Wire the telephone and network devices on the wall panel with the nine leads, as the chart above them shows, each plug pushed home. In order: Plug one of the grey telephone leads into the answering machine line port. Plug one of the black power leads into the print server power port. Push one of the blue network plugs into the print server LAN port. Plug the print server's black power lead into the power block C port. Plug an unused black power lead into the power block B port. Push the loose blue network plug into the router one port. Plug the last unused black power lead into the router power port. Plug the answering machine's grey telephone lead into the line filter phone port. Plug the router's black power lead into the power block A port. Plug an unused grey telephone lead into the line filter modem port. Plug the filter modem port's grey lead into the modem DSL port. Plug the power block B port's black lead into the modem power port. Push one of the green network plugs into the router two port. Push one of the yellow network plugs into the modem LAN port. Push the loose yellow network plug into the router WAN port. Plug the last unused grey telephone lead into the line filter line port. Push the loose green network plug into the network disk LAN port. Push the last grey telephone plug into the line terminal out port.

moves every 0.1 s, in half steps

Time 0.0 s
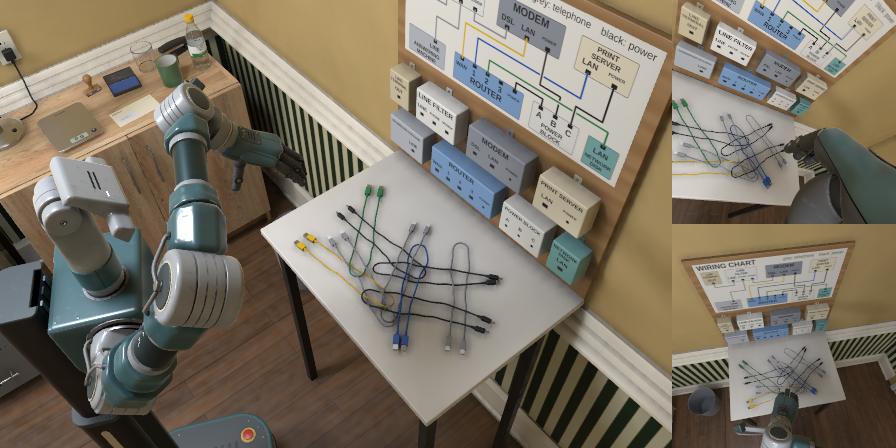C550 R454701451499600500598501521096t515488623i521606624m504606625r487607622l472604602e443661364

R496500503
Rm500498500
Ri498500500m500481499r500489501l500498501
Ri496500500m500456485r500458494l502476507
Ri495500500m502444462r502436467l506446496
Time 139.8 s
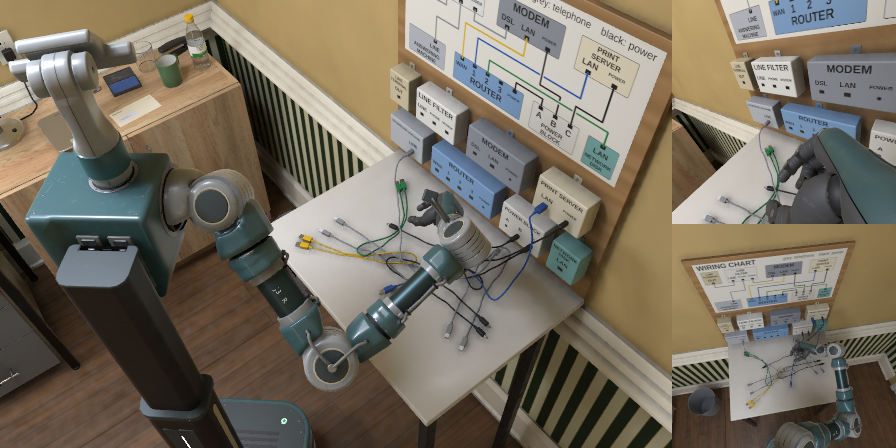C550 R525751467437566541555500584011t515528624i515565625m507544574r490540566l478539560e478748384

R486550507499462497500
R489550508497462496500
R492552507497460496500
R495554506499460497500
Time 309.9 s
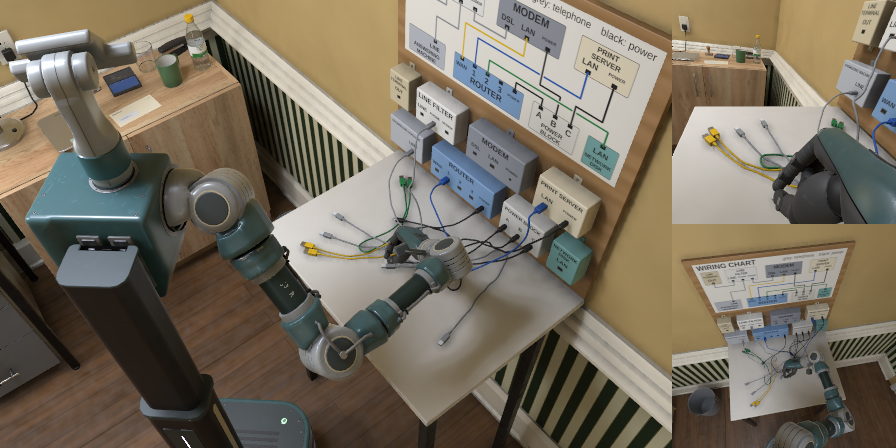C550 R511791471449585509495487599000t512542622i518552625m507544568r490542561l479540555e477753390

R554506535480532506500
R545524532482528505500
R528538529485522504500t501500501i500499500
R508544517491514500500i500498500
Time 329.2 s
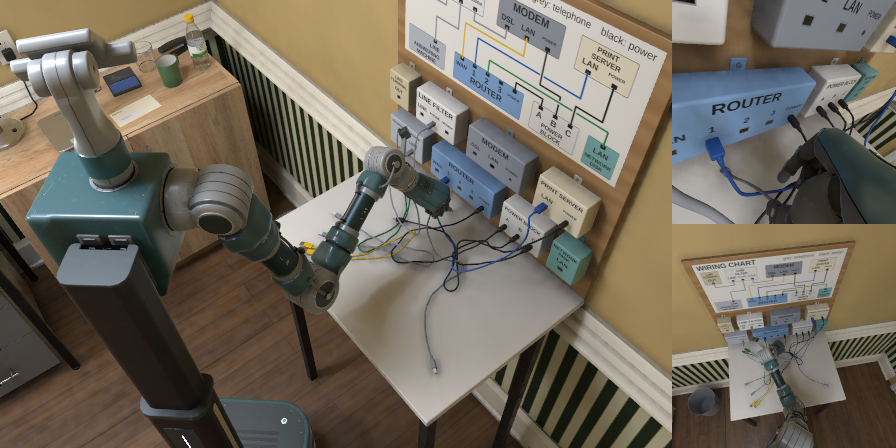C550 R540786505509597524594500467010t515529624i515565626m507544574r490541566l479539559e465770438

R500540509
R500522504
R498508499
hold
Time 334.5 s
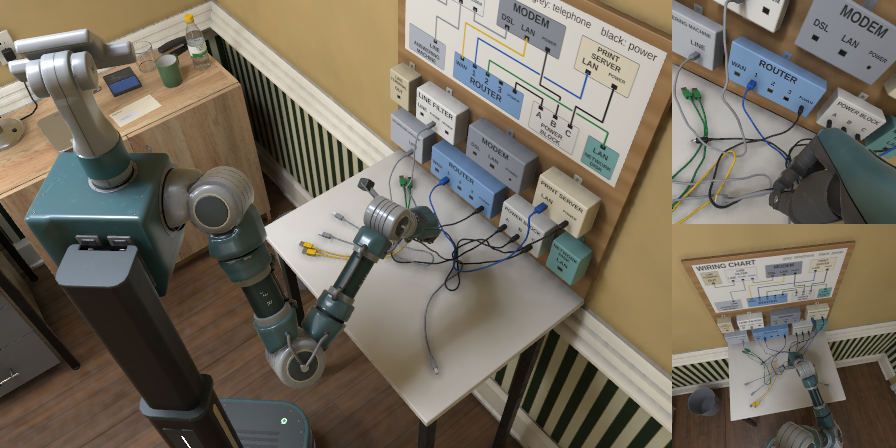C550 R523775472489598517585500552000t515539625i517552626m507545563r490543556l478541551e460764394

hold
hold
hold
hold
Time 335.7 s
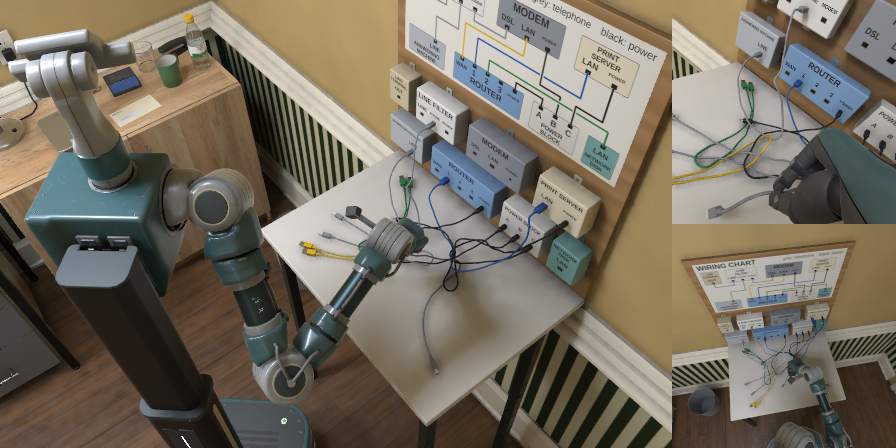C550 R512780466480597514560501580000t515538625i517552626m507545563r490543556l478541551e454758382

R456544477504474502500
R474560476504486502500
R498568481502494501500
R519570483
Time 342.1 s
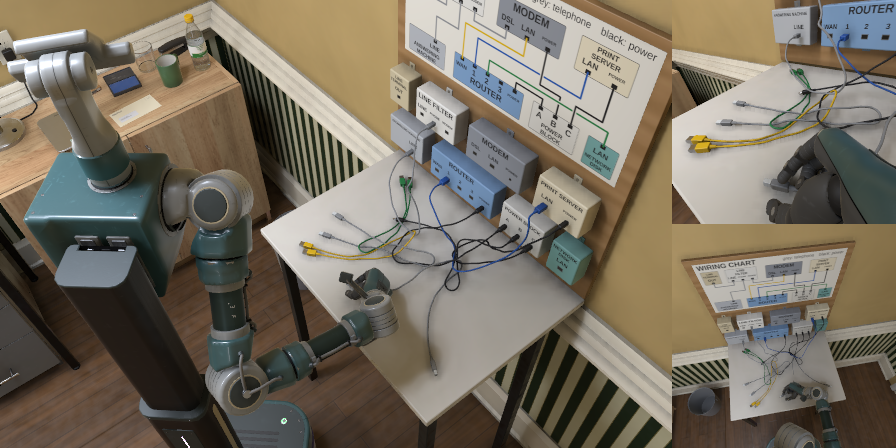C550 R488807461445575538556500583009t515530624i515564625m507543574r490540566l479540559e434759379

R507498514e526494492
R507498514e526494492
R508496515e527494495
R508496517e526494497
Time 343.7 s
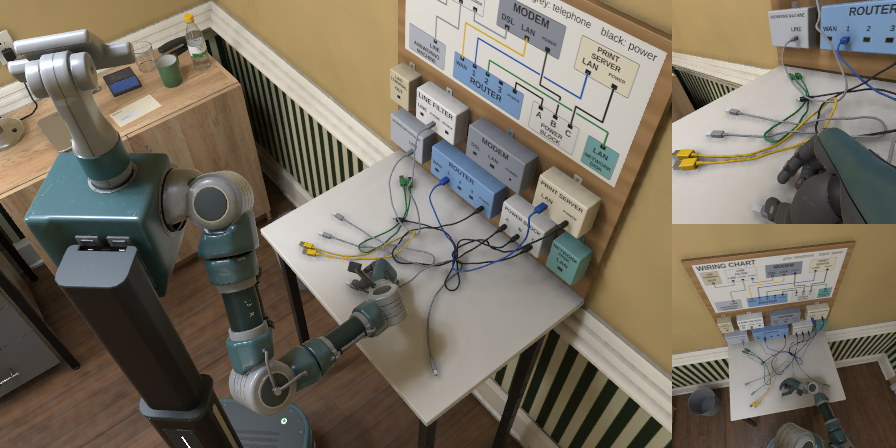C550 R492807468445574538557500582008t517530624i515564625m507543574r490540566l479540559e446755376

Re509494495
R496504503t497499500
Rt496499500
hold
Rt495499500
R496504500
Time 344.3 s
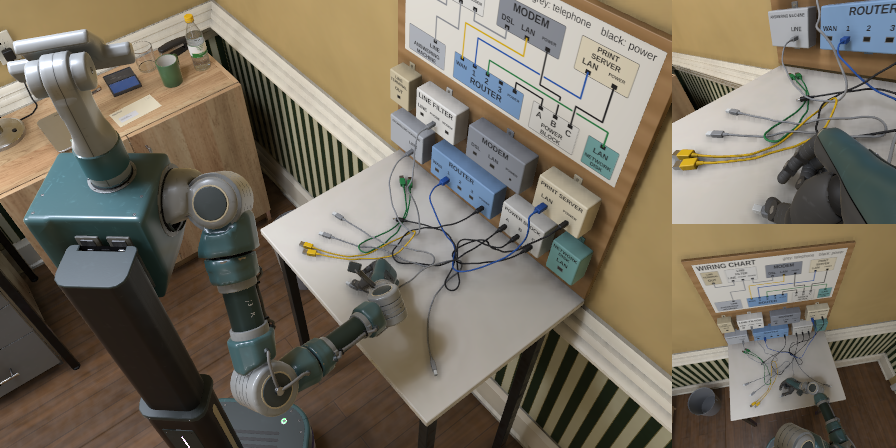C550 R492807468444574538557500582008t517530624i515564625m507543574r490540566l479540559e448754375

R493504497t494498500
R491504491
R488504488t494497501
R487502485
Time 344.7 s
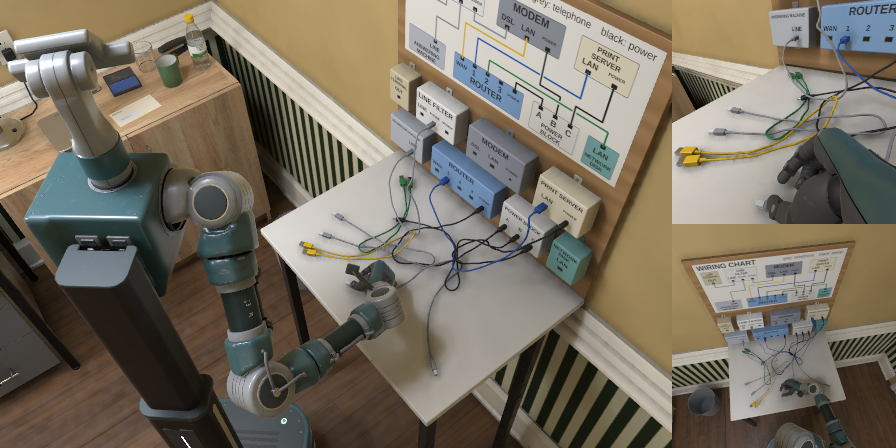C550 R491807466445574538557500582005t517533624i515564625m507543574r490540566l479540559e446754374

R487502485t493494501
R486502487t495495501
R488496488t502500500
R490496489t504502500
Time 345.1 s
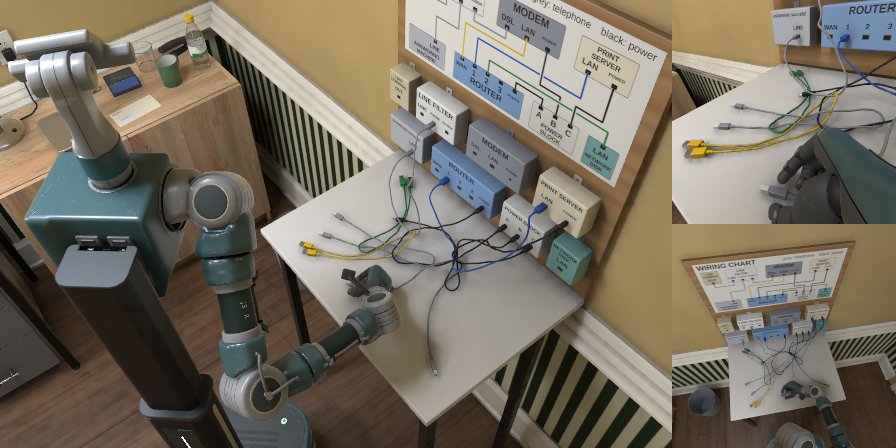C550 R488807463445574538557500582010t512528625i515564625m507543574r490540566l479540559e443752372

hold
Rt502501500
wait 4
R498500504
hold
hold
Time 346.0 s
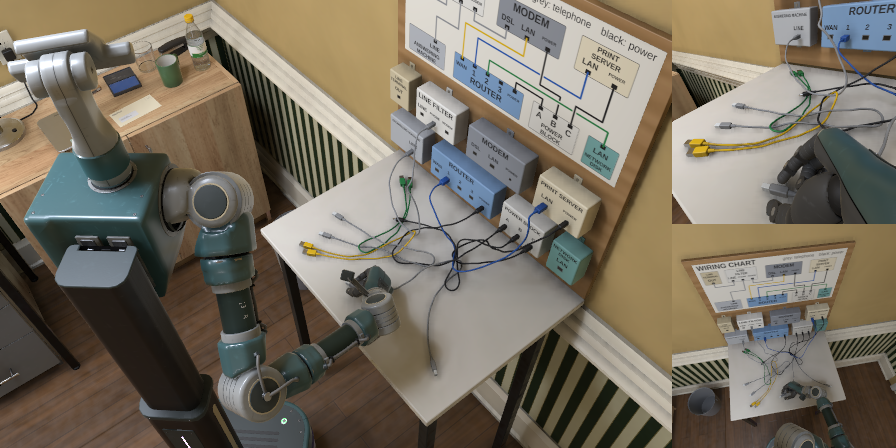C550 R488807462445574538557500582009t515529625i515564625m507543574r490540566l479540559e443752372

hold
R503504504
R508510506498500499500
R508512506
R503512504
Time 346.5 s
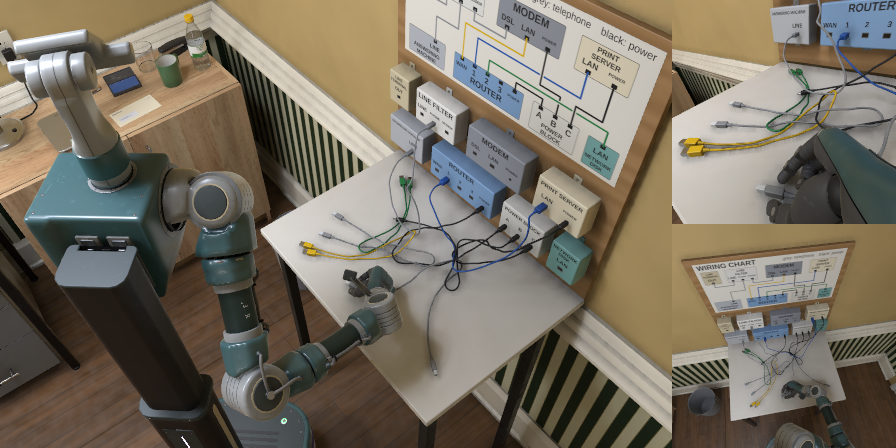C550 R490809463445574538557500583009t515529625i515564625m507543574r490540566l479540559e444753373

R496510503
R496508503
R497506501
hold
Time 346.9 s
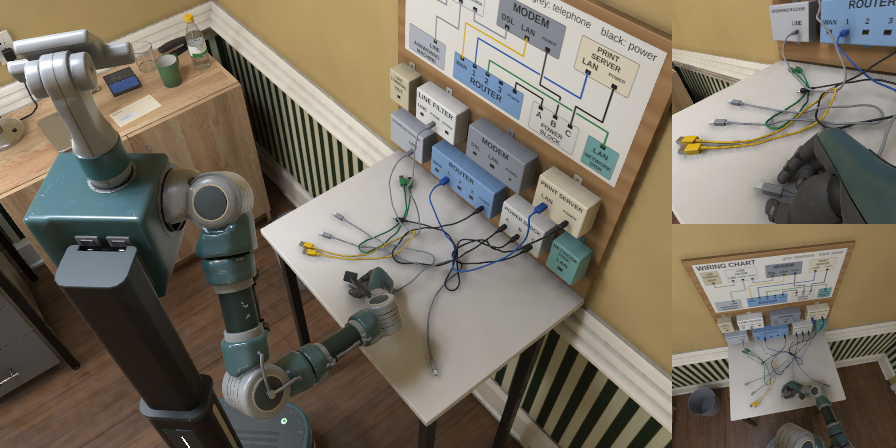C550 R490810463445574538557500582009t516530625i515564625m507543574r490540566l479540559e444753374

hold
R495502502504500497500
R495500502507500494500t498500499
R494500504
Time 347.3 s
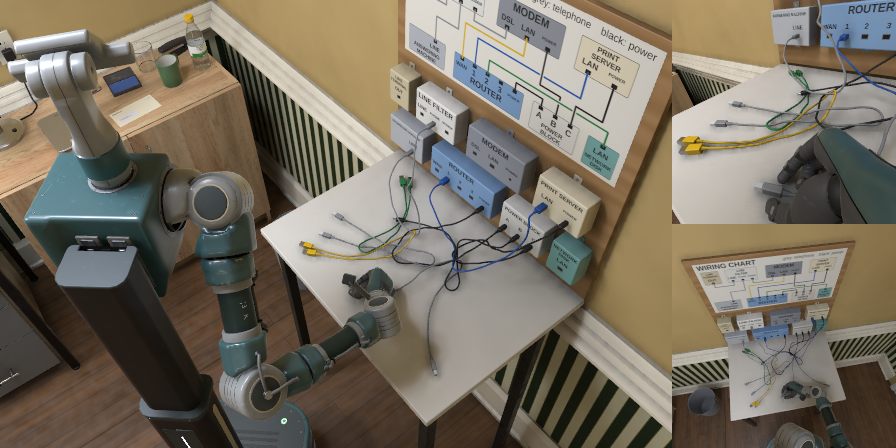C550 R489810463446574540556497582008t516530624i515564625m507543574r490540566l479540559e443754374

R494502504
Rt498500500
R496504503t498499500
Rt498500501i500498500
Rt499503501i500495500
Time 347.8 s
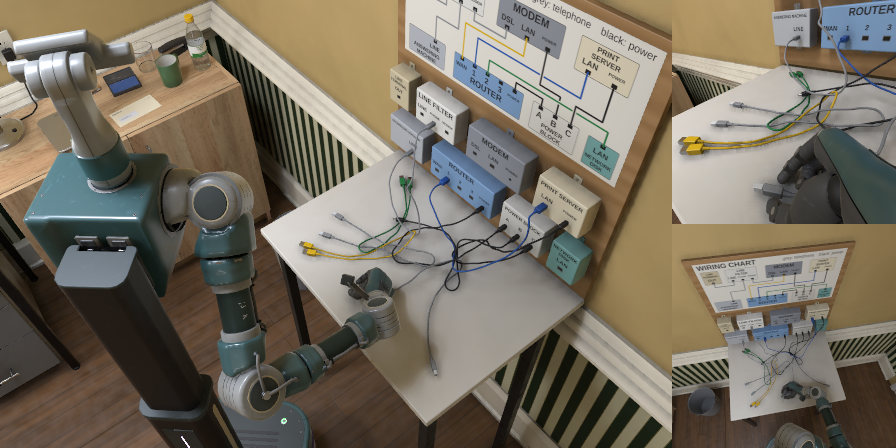C550 R489810463446574540556496582008t516531624i515563625m507543574r490540566l479540559e442754374

hold
Rt499504500i501495500
Rt499505500i501495500
Rt498505500i500495500
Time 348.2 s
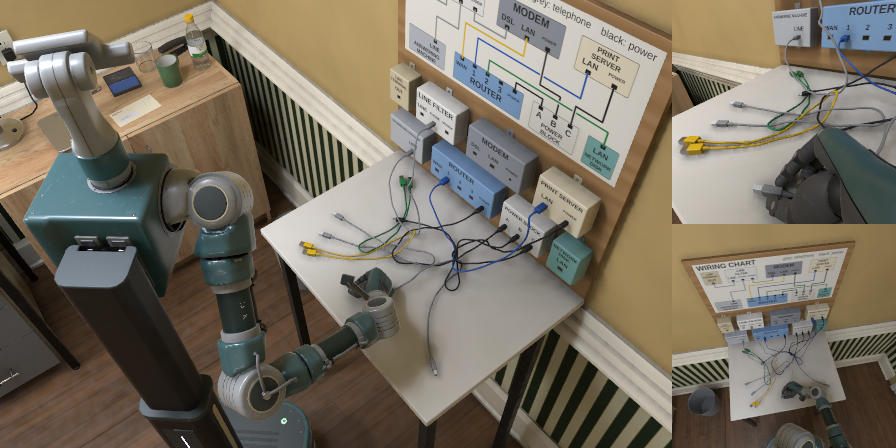C550 R489810463446574540556496583001t517534625i516557626m507543574r490540566l479540559e442754374

Rt498503500i500496500
Rt498509497i501491497m500500499r500500499
Rt499519493i503482493m500500497r500500497l500500497
Rt500525490i504476489
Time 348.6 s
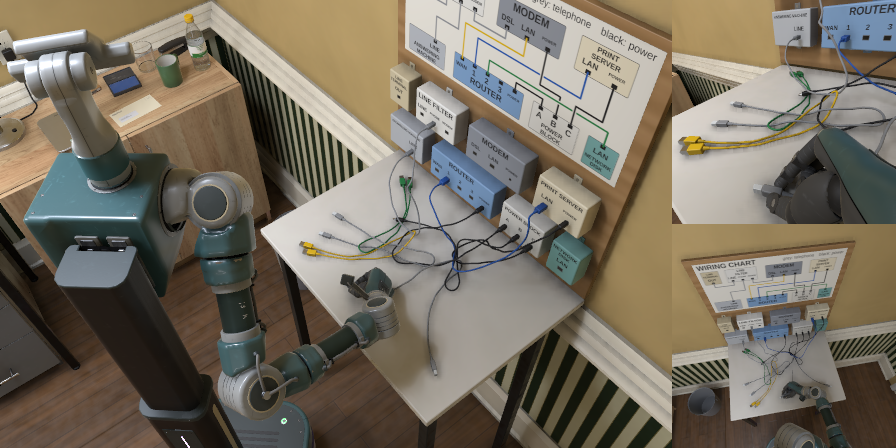C550 R489810463446574540556496583000t517536625i516555626m507543572r490540564l479540558e442754374

Ri504477490m500500497r500500497l501500497
R499504502m500500497r500500497l501501498
Rm500500497l501501498
R498498504m500500497r500500497l500500498
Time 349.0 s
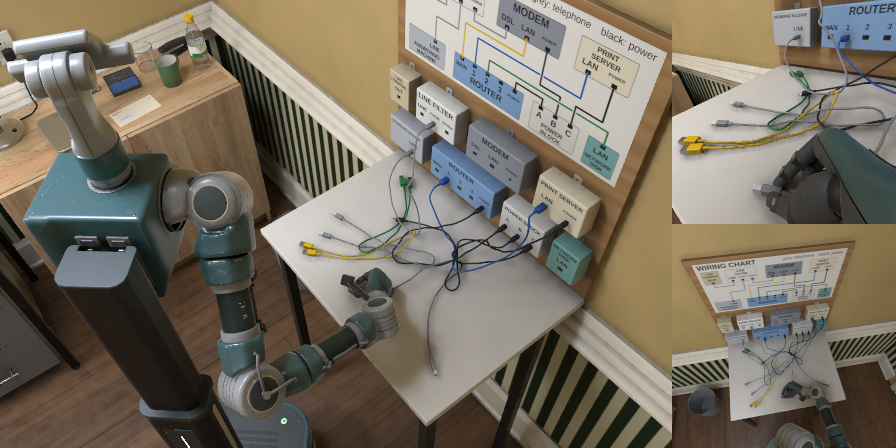C550 R489810463446574540556496582000t518536625i518555626m507543569r490540561l479540555e442754374

R497486505m500500497r500500497l500500498
R497472505t500520493i502480492m500500497l500500498
R499458506t500514496i501486495m500500497r500501497l500501498
R504442511498502499500t499511497i500488496m500500497l500501498
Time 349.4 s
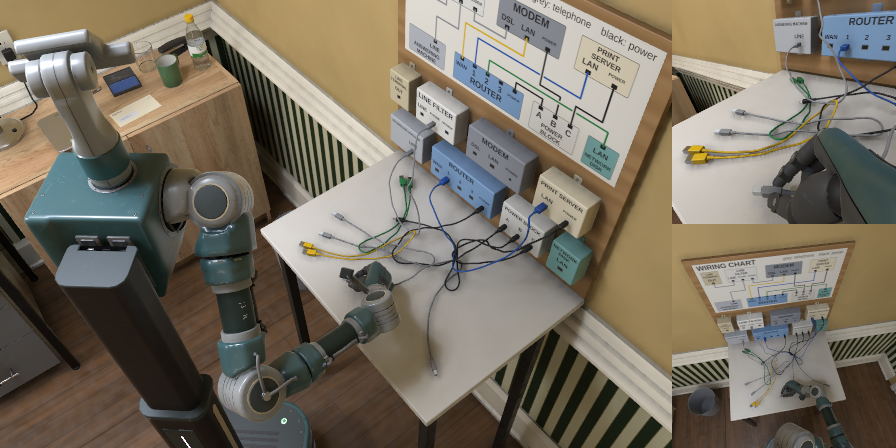C550 R489804464446574540557496582000t516536625i517556626m507543565r490541558l479541552e442752372

R508430515496506500500t500512496m500501498
R511428519488516503500r499501499l500501499
R511430519482526505500t501514495i503486495m500501499
R513434519479530508500t501516495i503484494m500501499r499502499e522486491
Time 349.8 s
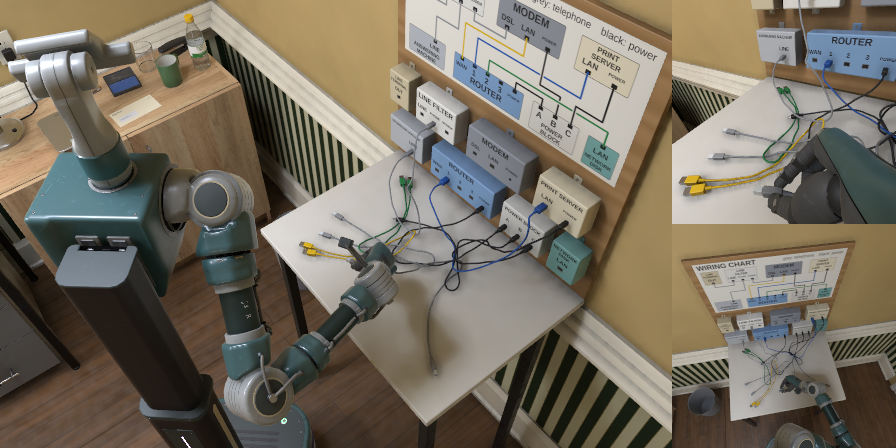C550 R492789468450577540567505574000t516536625i517556626m507544563r490542556l478542551e447747368

R511440519478530509500t501518494i503482493
R513448519477530511500t501520493i502480492
R513454519479532512500t502522492i504478491
R514458522481532513500t502524491i502476489
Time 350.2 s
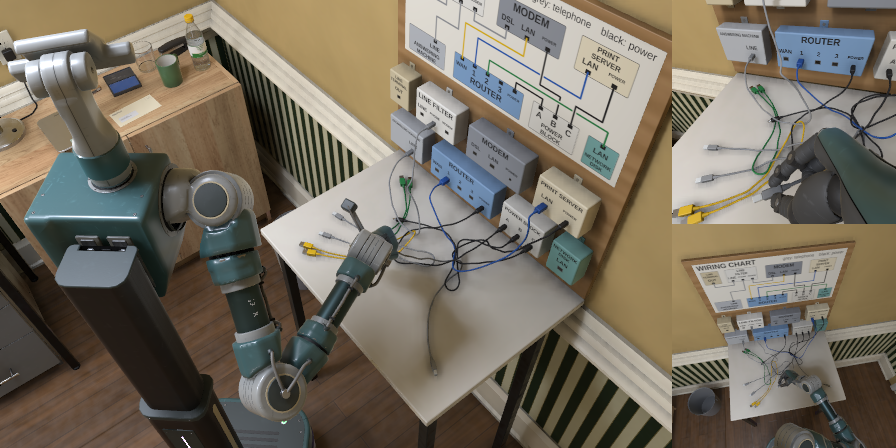C550 R495779471453579538580521555000t511538624i520555626m507545563r490543556l478542551e453747369

R516460523482530516500t506523491
R515464525481530517500t509523491
R517466526483530518500t510524491
R517468526484530519500
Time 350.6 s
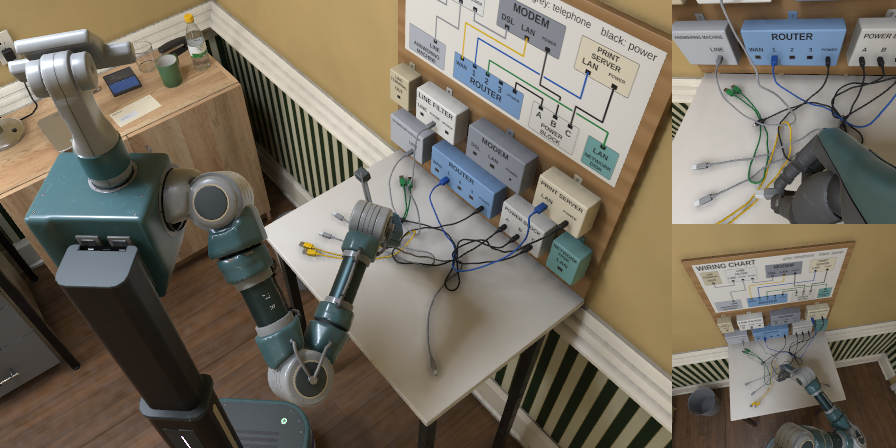C550 R499771476451578538587538533000t513536625i516555626m507545563r490543556l478542551e464749376

R518470524486530520500t508522491i504480491
R518474524488530521500t506516495i502486495
R516476523491528520500t505513496i502489496
R508486515494518513500
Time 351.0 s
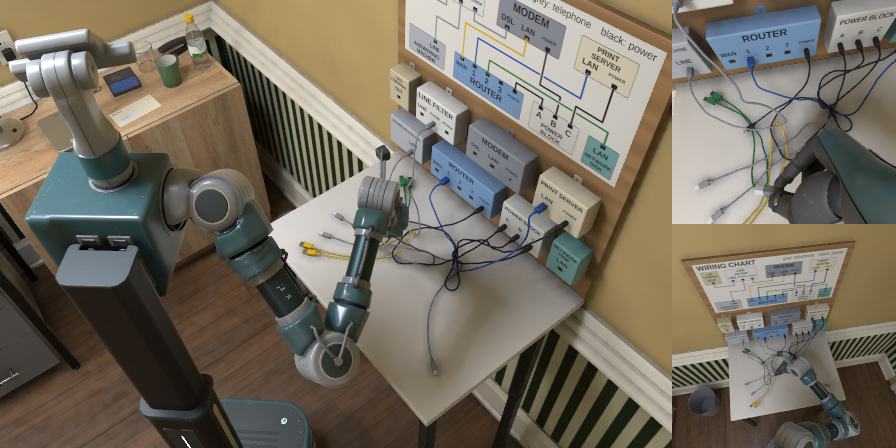C550 R502766480449575542585550514000t515536625i516556626m507545563r490543556l478542551e476750385

R501494507
Rt503512496
R496498500500500500500
hold
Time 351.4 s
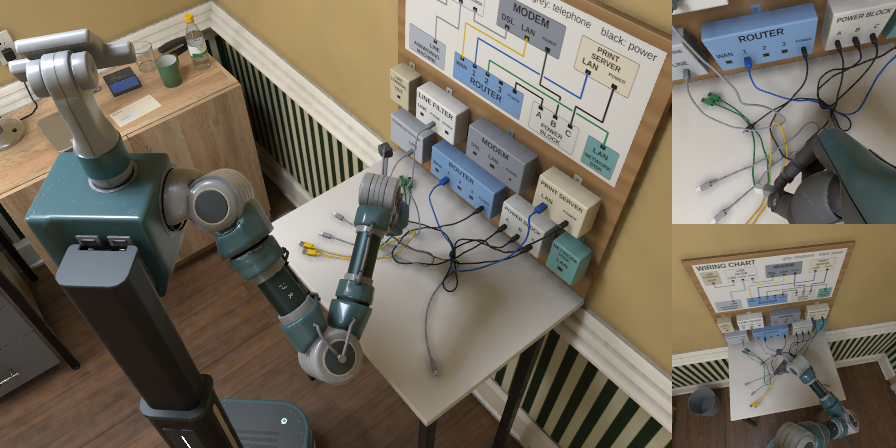C550 R503766481449574543585552510000t516536625i516556626m507545563r490543556l478542551e477750386

hold
R506492510496512509500
R515482520493524519500
R519478525495530524500t502513496i502486495
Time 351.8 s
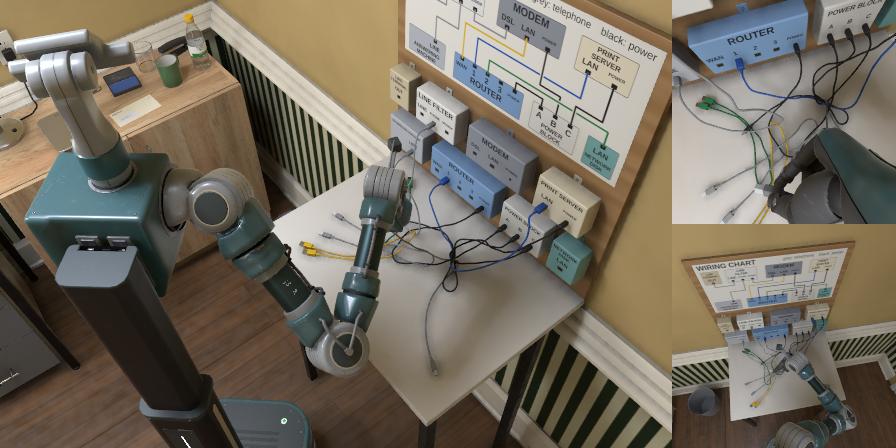C550 R504764483448572545581558502000t516536625i516556626m507545563r490543556l478542551e481750390

R519480525498532523500t502512496i502487495e536492532
R517480526498530523500i502487496e539480521
R518480524500530524500e536480522
R518482524501530525500t502513496e533478514
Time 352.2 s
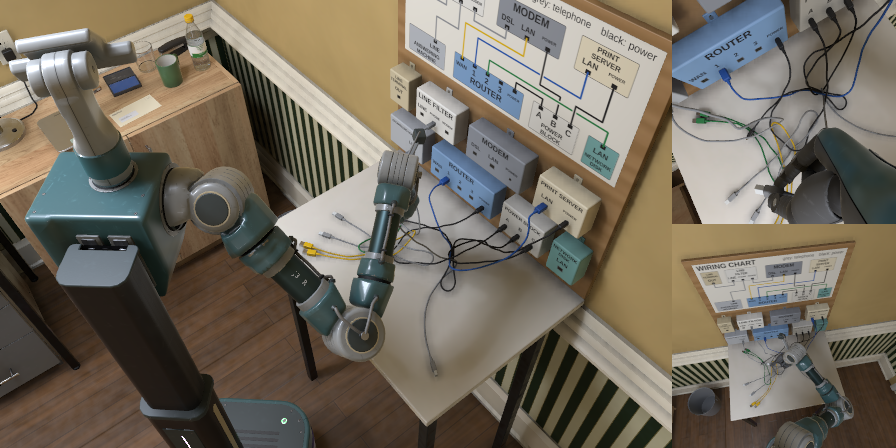C550 R509759489447562558566573482000t516536625i516556627m507545563r490543556l478542551e488747396

R518482524504530524500e526482510
R518482524505530522500e516494517
R519484526507532523500e506508525
R519486526509532522500
